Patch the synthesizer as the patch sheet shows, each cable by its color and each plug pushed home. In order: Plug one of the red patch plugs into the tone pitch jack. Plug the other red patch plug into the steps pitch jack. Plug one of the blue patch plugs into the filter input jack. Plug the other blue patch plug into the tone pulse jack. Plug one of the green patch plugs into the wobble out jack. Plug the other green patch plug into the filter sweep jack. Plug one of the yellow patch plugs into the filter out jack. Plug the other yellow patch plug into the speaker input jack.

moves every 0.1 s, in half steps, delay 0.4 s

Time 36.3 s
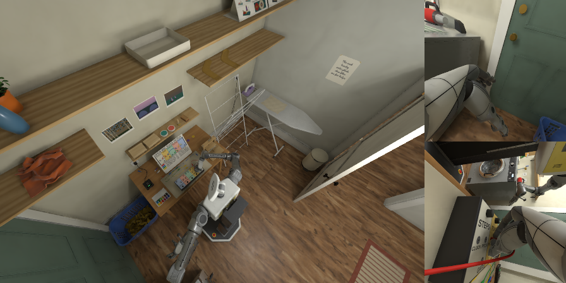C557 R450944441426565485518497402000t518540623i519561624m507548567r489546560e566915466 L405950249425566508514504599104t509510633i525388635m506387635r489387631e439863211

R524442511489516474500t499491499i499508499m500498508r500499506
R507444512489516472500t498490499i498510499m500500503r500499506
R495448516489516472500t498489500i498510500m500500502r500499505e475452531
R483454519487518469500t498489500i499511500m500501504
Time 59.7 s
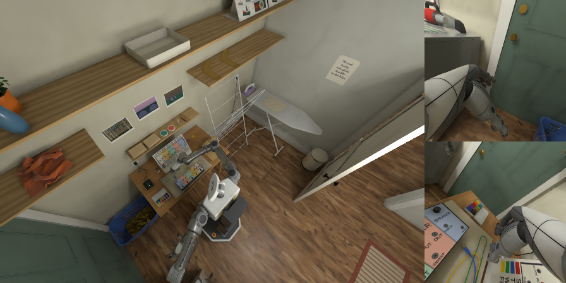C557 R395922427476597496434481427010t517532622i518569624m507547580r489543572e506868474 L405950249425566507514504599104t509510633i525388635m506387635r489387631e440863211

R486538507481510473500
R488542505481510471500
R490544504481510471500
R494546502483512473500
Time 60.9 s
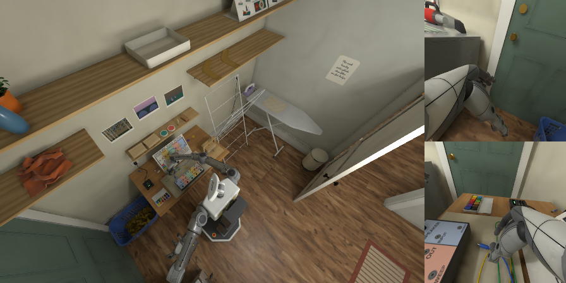C557 R388948428525588459415500447009t517532622i518569624m507547580r489543572e478882446 L405950249425566508514504599104t509510633i525388635m506387635r489387631e440863211

R508510494502500500500e504500502
R513520487504502502500e513508515
R515524485506502502500e517514517
R515524487504500502500e514514509
R510522490502500502500
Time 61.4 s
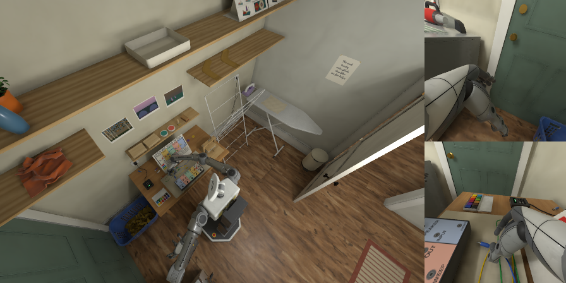C557 R389949428525588459415500447009t517532622i518569624m507547580r489543572e478883447 L405950249425566508514504599104t509510633i525388635m506387635r489387631e440863211

R506518492
R504512494
R504506496t500501500i500498500
R504504498t501505500i501495500
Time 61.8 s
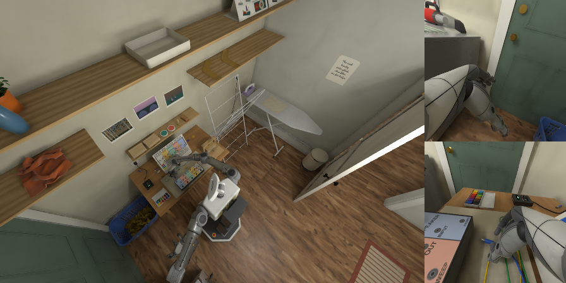C557 R391955425524589462415501448009t517532622i518569624m507547580r489543572e482885450 L405950249425566508514504599104t509510633i525388635m506387635r489387631e440863211

hold
Rt501505500i501495500
Rt501504500i500495500
Rt501504500i500495500
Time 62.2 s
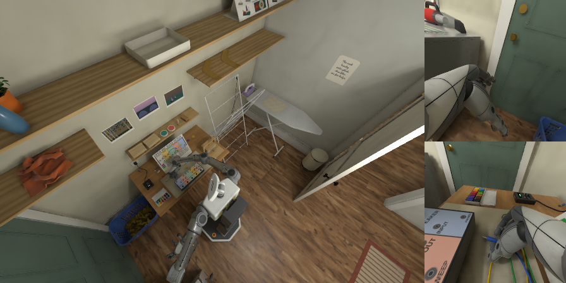C557 R391958424524589462415501448009t517533622i518568624m507547580r489543572e482887449 L405950249425566508514504599104t509510633i525388635m506387635r489387631e440863211

R504496500t501504500i500495500
Rt500502499i500497498
Rt500505498i501494496m500500498r500500498
Rt501508496i502491494m500500496r500500497
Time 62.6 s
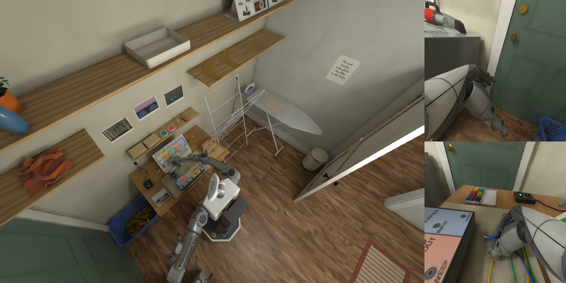C557 R391958424524589462415501448000t518539622i519562624m507547580r489543572e482887449 L405950249425566508514504599104t509510633i525388635m506387635r489387631e440863211

R502494498t501510496i502491495r500500497
R502472498t501511496m500500497r500500497
R504450498500500502500t500506498i500495498m500500497r500500497
R508440492501492512500t500506498m500500497r500500497
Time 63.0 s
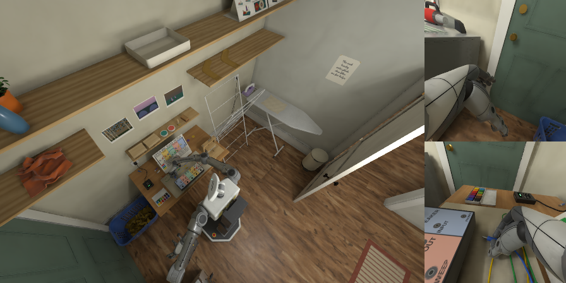C557 R392958424524589462415501448000t518540622i519560623m507547579r489543571e482887449 L405950249425566508514504599104t509510633i525388635m506387635r489387631e440863211

R511442486501484522500t501507498i501494498m500500497r500501497e527480535
R513448485501480528500t500507498m500500497r500501497
R515456483501480530500t500508497i501493497m500500497r500501497
R515462481501478530500t501509496i502492496m500500497r500501497
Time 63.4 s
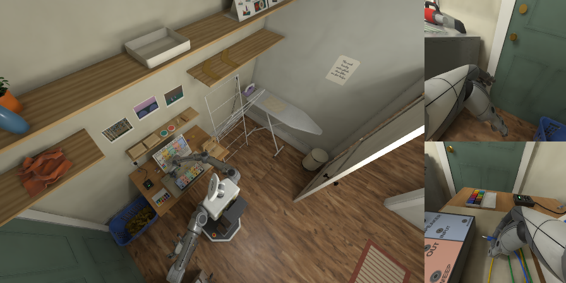C557 R392951423523590463415499447000t518540622i519560623m507547574r489543567e485883454 L405950249425566508514504599104t509510633i525388635m506387635r489387631e440863211

R515466481501478528500t501511495i502491495m500501497
R515466479501478530500t501510496i502492496r500501498
R517470479501478530500t501511495i501491495r500501499
R517472479501478530500t501512495i501489494m500501499r500501499
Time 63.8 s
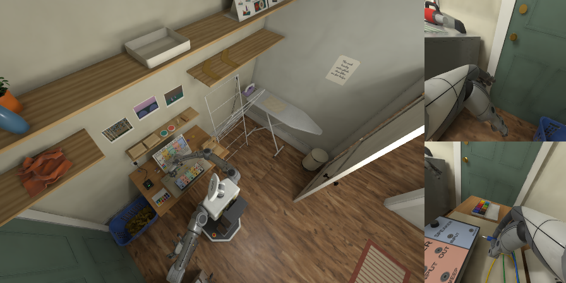C557 R393941420508594467425484435000t518540623i519560624m507547570r489545563e492882461 L405950249425566508514504599104t509510633i525388635m506387635r489387631e440863211

R515472479501478530500t501513494i501488493
R517474477501478530500t501514494
R517476477501478530500t501512495i502490495e514512505
R517476479501478528500t501513494i502489494e514512503
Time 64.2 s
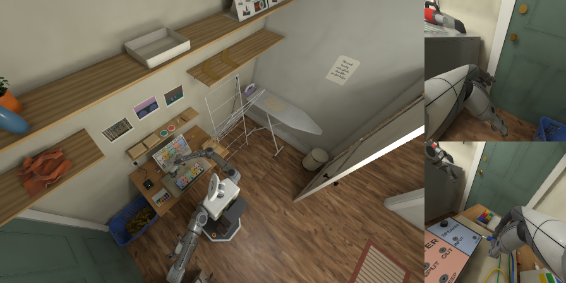C557 R395934415492595468443470424000t518540622i520560624m507548568r489546561e498885465 L405950249425566508514504599104t509510633i525388635m506387635r489387631e440863211

R519476481501478528500t501512495i502490495
R521478483501480530500t501510496i502492496
R523480483503478530500t501509496i502493496
R525480483503478530500t501508497i501494497
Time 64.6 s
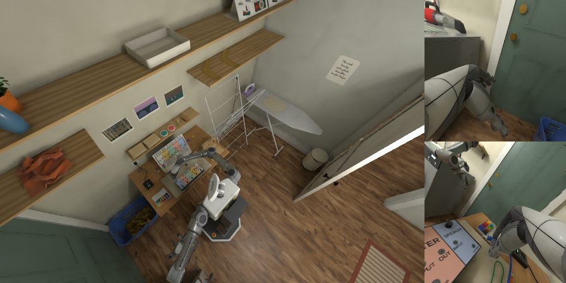C557 R398929411476591467464460416000t518540622i519560623m507549567r489546560e502888466 L405950249425566508514504599104t509510633i525388635m506387635r489387631e440863211

R527480487501478530500t501509496i501493496
R532484493501478528500t501510496i501492496
R534488499501478530500t501512495i501490495
R536494506501478530500t501513495i501489495
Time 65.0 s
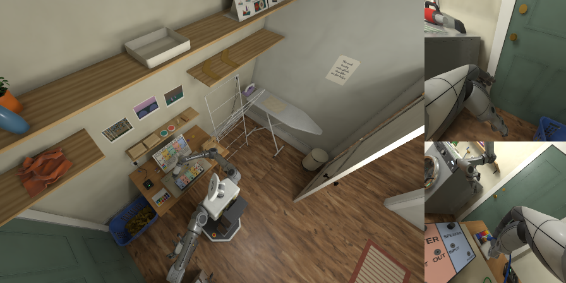C557 R401924407462585464488456411000t518540622i520560623m507549567r489546560e506893467 L405950249425566508514504599104t509510633i525388635m506387635r489387631e440863211

R536500510503478530500t501514494i502488494
R535504514503478528500t501514494e524520501
R533508517501478528500t501514494e522516501
R531510521501478530500t501514494e520520497
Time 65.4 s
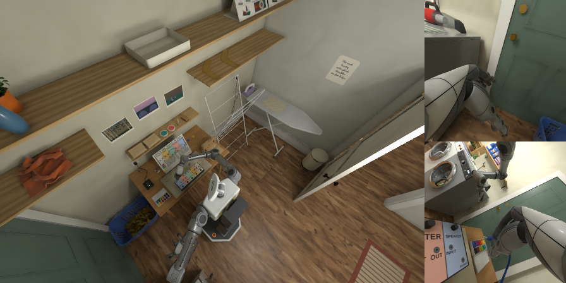C557 R407921405449575457512457410000t518540622i519560623m507549567r489546560e512899467 L405950249425566508514504599104t509510633i525388635m506387635r489387631e440863211

R531512523503478530500t501514494
R533514523503478528500t501514494
R533516523503478528500t501514494
R531518523503478528500t501514494
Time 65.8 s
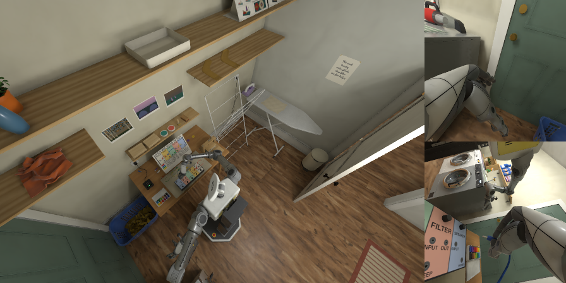C557 R414922408441563450536464414000t518540622i519560624m507549567r489546560e518903467 L405950249425566508514504599104t509510633i525388635m506387635r489387631e440863211

R529522521503478530500t501514494
R525530519503480528500t501514494
R521534515503480526500t501514494
R514532509501488516500t501514494
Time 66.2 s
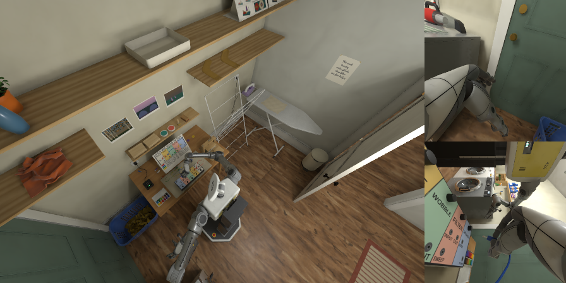C557 R421925413437550441556477421000t518540622i519560624m507549567r489546560e522908466 L405950249425566508514504599104t509510633i525388635m506387635r489387631e440863211

R506524502502494506500t501514493
R502512500t501512495i502491496
Rt500508497i501495498
Rt500506497i500496498
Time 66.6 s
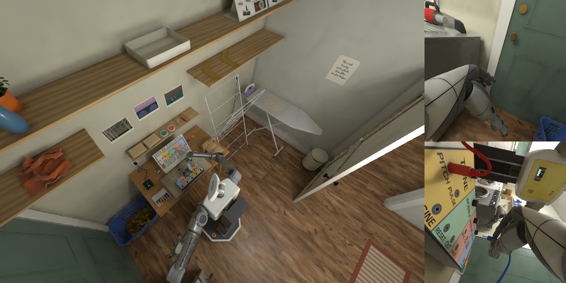C557 R425930416437539433570490429000t518540622i519560624m507549567r489546560e523911464 L405950249425566508514504599104t509510633i525388635m506387635r489387631e440863211

Rt500506497i500496498
Rt500506497
R502500500t500506497
R502506502506500498500
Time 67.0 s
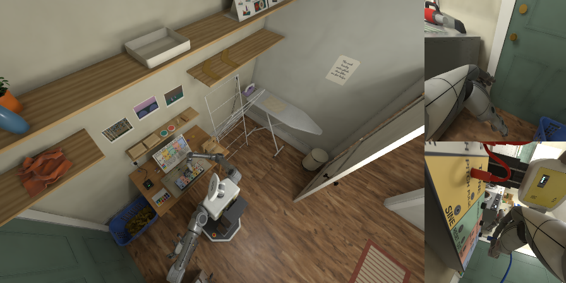C557 R425933417438538431572492431000t518540622i519560624m507549567r489546560e522913463 L405950249425566508514504599104t509510633i525388635m506387635r489387631e440863211

R504512502512500499500
R504514500512502499500
R502514500510502496500e498490506
R502512498506500498500
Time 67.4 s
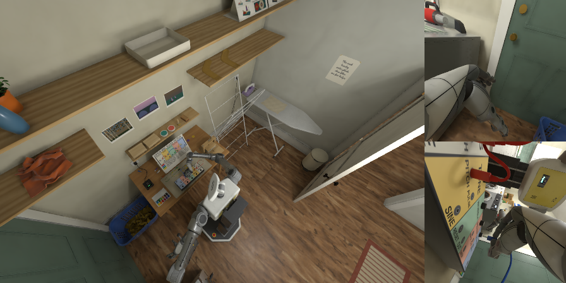C557 R425934417438538432572492431000t518540622i519560624m507549567r489546560e522912463 L405950249425566508514504599104t509510633i525388635m506387635r489387631e440863211

R502510500
R502510500
R502508500
R504508498
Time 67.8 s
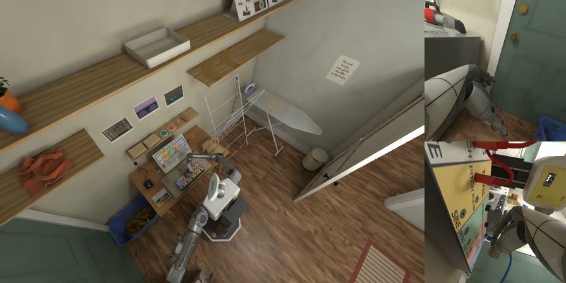C557 R425937417438545435571497430000t518540622i519560624m507549567r489546560e522911464 L405950249425566508514504599104t509510633i525388635m506387635r489387631e440863211

R504506498t500507497
R502504500
hold
Rt500508497i501494498
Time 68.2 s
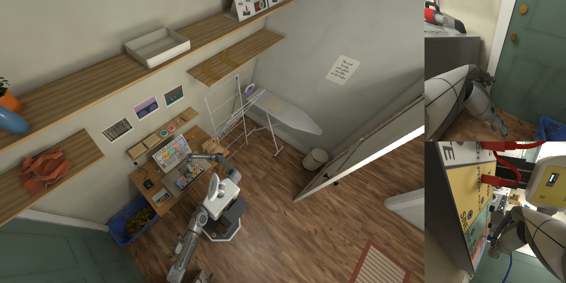C557 R425939417438545435571497430000t518540622i519560624m507549567r489546560e522912463 L405950249425566508514504599104t509510633i525388635m506387635r489387631e440863211

Rt500509496i501493497
Rt501513495i502490496m500500501
R502504500t502520491i504483491r500500501
R502508500t503526487i505477486
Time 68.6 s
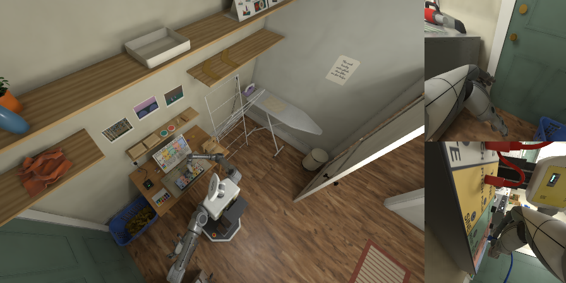C557 R425940417438545435571497430000t518540622i519560624m507549567r489546560e522912463 L405950249425566508514504599104t509510633i525388635m506387635r489387631e440863211

R502516500t502526486i505477485
R502520500t503527486i505476485r500500499
R504522500t503527486
R504524502t503527486
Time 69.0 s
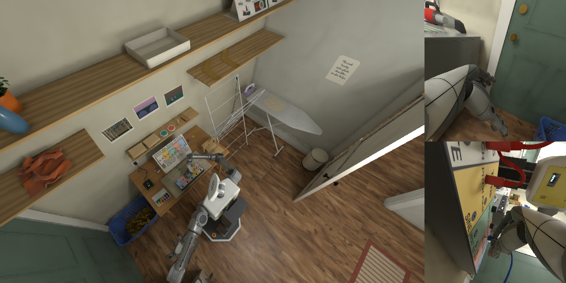C557 R425941417438545435571497430000t518541622i519560624m507549568r489546561e522912463 L405950249425566508514504599104t509510633i525388635m506387635r489387631e440863211

R502518502t503527485
Rt503526486i505475483m500500499
Rt503526486
Rt503526486
